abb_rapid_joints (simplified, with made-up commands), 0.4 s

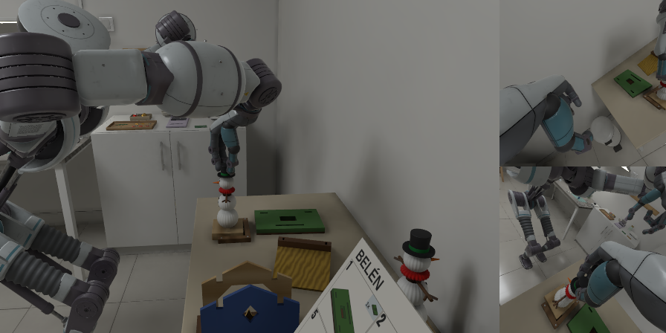R joints -11 120 50 106 145 -78 -84, 608 -283 199, -1 -2 -100, -42 91 -1, 21, tips 21 38 153, 33 79 154, 8 79 154. L joints 152 40 -82 128 84 -92 81, 587 23 323, 0 0 -100, -99 12 0, 41, tips 22 -16 147, 22 -101 148, 9 -54 93. Torso joints 275. Base. Camera 549 -1213 522, 12 94 -33, 99 -13 -1
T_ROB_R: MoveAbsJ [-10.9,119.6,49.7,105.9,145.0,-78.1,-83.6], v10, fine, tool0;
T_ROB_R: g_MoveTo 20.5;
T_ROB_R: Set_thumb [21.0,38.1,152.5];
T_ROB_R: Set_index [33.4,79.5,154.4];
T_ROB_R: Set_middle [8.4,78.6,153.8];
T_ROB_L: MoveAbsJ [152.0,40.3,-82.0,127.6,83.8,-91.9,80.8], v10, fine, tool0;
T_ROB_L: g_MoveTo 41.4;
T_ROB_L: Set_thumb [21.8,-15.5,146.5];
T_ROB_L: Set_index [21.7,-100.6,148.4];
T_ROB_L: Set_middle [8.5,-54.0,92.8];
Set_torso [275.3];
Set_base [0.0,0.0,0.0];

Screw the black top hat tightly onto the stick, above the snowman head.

T_ROB_R: MoveAbsJ [3.2,109.9,39.1,118.3,128.2,-54.7,-37.5], v150, fine, tool0;
T_ROB_R: g_MoveTo 6.1;
T_ROB_R: Set_thumb [22.5,54.9,147.6];
T_ROB_R: Set_index [32.0,70.8,152.2];
T_ROB_R: Set_middle [8.1,71.0,150.9];
T_ROB_L: MoveAbsJ [152.0,40.3,-82.1,127.5,83.8,-91.9,80.7], v10, fine, tool0;
T_ROB_L: g_MoveTo 41.2;
T_ROB_L: Set_thumb [21.7,-15.2,146.6];
T_ROB_L: Set_index [21.7,-100.8,148.4];
T_ROB_L: Set_middle [8.5,-54.0,92.9];
Set_base [0.1,0.0,0.0];
